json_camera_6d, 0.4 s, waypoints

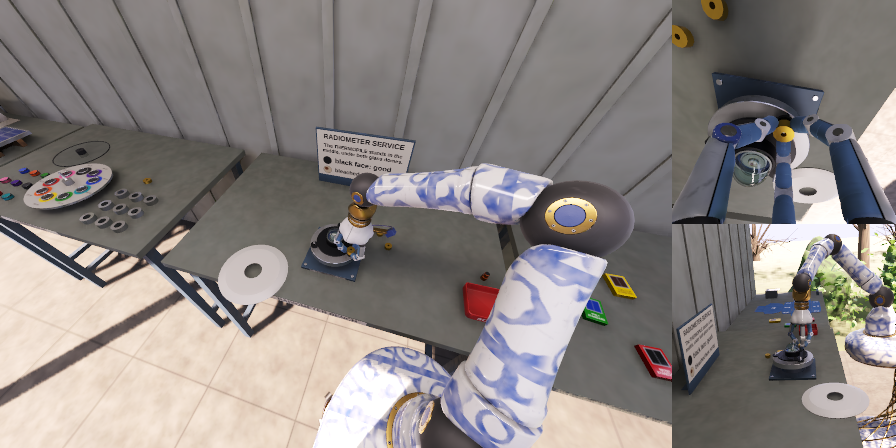R 47 78 718, -8 61 79, -61 60 -52, 18, tips 0 -16 146, 14 9 146, -16 9 148. Base. Head 17 48. Camera 673, 0 -67 -74
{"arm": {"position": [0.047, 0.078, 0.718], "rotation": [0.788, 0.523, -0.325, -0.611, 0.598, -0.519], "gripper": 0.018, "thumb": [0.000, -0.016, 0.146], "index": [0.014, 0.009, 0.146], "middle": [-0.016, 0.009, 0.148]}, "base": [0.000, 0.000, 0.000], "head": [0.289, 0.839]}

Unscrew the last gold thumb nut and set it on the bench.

{"arm": {"position": [0.046, 0.077, 0.718], "rotation": [0.996, 0.067, 0.050, -0.023, 0.793, -0.608], "gripper": 0.003, "thumb": [0.000, -0.003, 0.140], "index": [0.001, 0.000, 0.138], "middle": [0.002, -0.002, 0.137]}, "base": [0.000, 0.000, 0.000], "head": [0.287, 0.839]}
